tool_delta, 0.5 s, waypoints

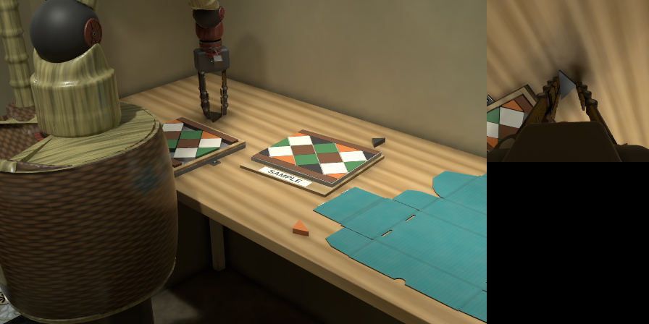R -113 681 1780, 0 100 0, 95 0 30, 36. Base. Camera 709, -2 43 90, 100 5 0

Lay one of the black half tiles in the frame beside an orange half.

R492494472500500500490 B500500500
